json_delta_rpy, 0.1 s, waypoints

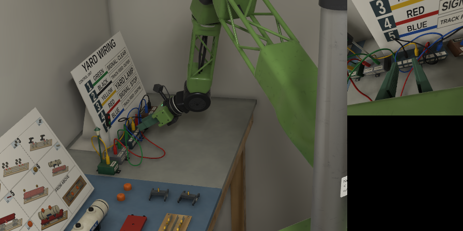R 1038 28 68, 59 60 -54, 72 -70 1, 33. Base. Camera -586 689 945, 81 -39 -44, -46 -88 -7

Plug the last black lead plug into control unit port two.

{"arm": {"position": {"x": -31.6, "y": -17.3, "z": 20.0}, "rotation": {"roll": 0.4, "pitch": 0.7, "yaw": 0.2}, "grip": 0.41}}
